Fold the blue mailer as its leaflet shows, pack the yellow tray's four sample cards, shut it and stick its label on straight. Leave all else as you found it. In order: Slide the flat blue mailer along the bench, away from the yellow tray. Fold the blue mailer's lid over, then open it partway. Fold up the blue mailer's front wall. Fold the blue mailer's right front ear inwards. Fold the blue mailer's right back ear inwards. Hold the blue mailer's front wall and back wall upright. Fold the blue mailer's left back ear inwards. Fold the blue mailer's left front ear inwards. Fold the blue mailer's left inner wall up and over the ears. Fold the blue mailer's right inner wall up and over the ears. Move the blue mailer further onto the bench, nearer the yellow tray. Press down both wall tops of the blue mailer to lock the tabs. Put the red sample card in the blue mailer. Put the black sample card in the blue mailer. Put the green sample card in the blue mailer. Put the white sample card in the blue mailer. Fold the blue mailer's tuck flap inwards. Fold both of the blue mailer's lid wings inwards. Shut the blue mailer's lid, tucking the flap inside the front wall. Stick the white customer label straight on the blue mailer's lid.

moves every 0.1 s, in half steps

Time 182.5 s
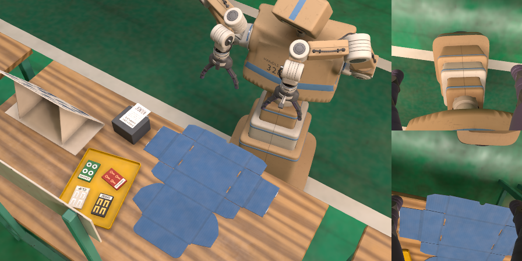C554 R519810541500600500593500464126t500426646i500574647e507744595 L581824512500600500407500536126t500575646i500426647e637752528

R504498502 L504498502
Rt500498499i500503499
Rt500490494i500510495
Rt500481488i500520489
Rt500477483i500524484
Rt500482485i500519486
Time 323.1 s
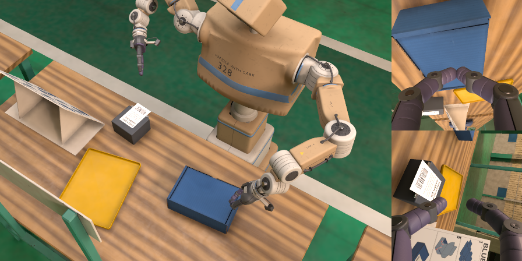C554 R438815559507538408502407462023t500480646i500519646e452734636 L529825417454587520449493414000t500507645i500493646e605759437

Re452488454
Re452494454
Re453500453
Re456504453
Re457508455
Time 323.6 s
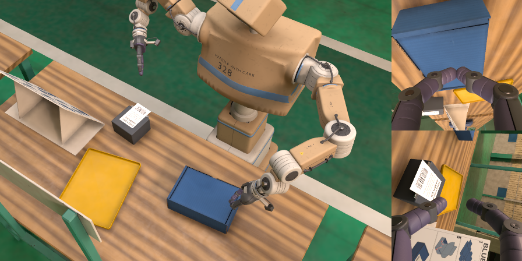C554 R438815559507538408503407462023t500480646i500519646e439732623 L529825417454587520449493414000t500507645i500493646e605759436

Re459512456
Re461518456
R503526500e458544472
R502566499e462576504
R500584497
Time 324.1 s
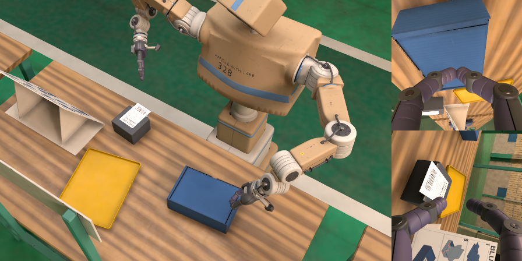C554 R438824558507537407502407463023t500480646i500519646e428742615 L529826417454587520449493414000t500507645i500493646e606759436

R501584494497502500500 L502496503
R506578478485502497500
R513578455468500494500
R515568438460502493500
R515554431460502493500
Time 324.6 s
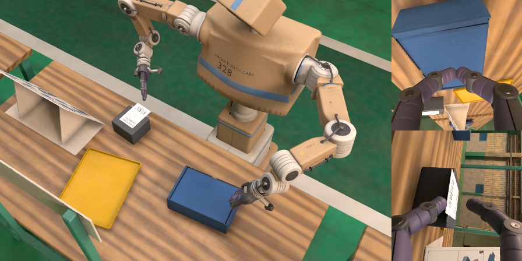C554 R439845547507512401498401488023t500480646i500519646e427778623 L529825417454587520449493414000t500507645i500493646e606759437

R508532438470502498500
R499512453485502504500
R495504464494502505500
R492502470498500504500 Li500504499
R495498481500500503500
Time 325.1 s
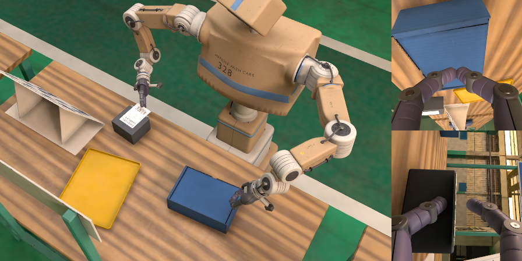C554 R438848536507500400500400500023t500480646i500519646e431795620 L529825417454587520449493414000t500507645i500493646e606759436

hold
Li500504498
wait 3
Rt500504500i500495500
hold
Rt500504500
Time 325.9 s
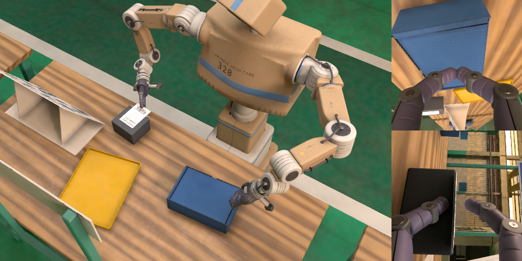C554 R438848535507500400500400500017t500483646i500516646e430795620 L529825417454587520449493414000t500507646i500494646e606759436

Rt500504500i500495500 Li500503499
Rt500504500i500495500
Rt500504500i500495500
R503498500500498500500t500504500i500495500
Rt500504500i500495500
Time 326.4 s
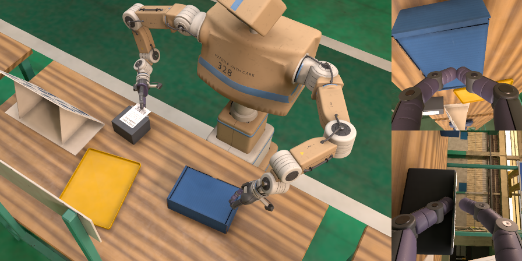C554 R438848535507501400500400499004t500489646i500510647e430795620 L529825417454587520449493414000t500507646i500493646e606759436

Rt500504500i500495500
Rt500504500i500496500
Ri500499500
R502494503t500508496i500486493
R505490504t500517490i500472483
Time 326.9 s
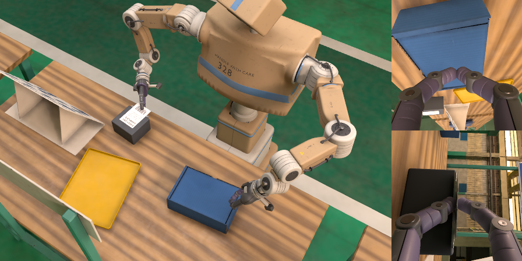C554 R438848535507501400500400499000t500493646i500506647e430794620 L529825417454587520449493414000t500507646i500493646e606759436

R508484507t500524485i500464474
R510478513503500498500i500466475
R511474514506500495500i500465475
R514464515511500491500
R516452518517500487500
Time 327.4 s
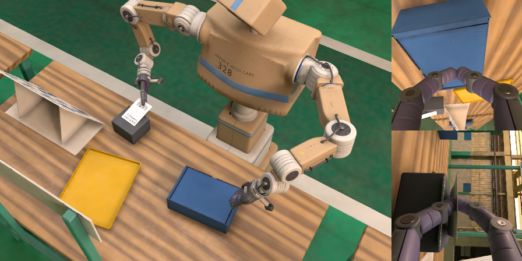C554 R440842538507505400496400494000t500494645i500504646e428786622 L529825417454587520449493414000t500507646i500493646e606759437

R518432524521500481500
R518416527521500481500
R517430512517498487500
R514450492510494493500
R509462460504492495500
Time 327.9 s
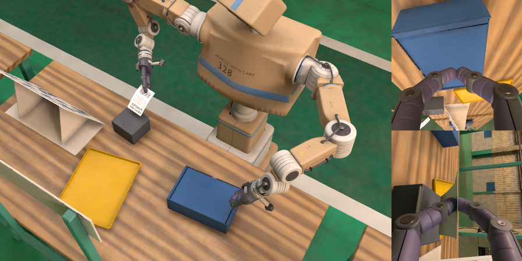C554 R444826541510521403483404477000t500494645i500504646e426758621 L529825417454587520449493414000t500507646i500493646e605759437

R508472431502492496500
R509478407502492499500
R511480393501492502500
R512482382501494502500
R515486382502494499500
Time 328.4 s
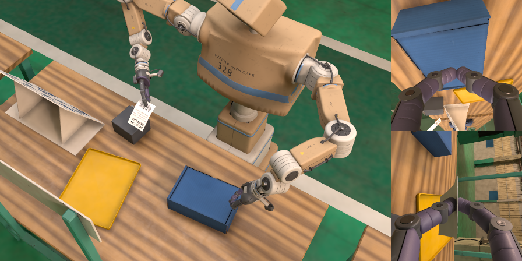C554 R447821516517523404483405475000t500494645i500504646e425764620 L529825417454587520449493414000t500507646i500493646e606759436

R521488390502494499500
R527490398501494502500
R533494412501496502500
R539496419502496499500
R549496422502496499500
